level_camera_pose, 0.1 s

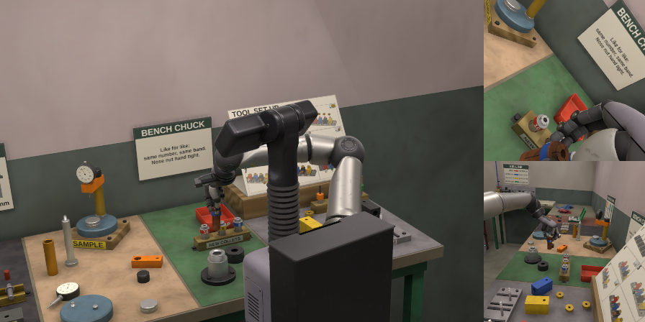R -103 718 1624, 0 100 -1, -37 1 93, 18, tips 13 23 104, 20 52 105, 5 55 106, -8 35 47. Base. Camera 867, -1 34 94, 100 4 0
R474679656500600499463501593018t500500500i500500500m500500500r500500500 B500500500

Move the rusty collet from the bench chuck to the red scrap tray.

R474680672500600500463500593003t501529487i498487495m499482491r500501500
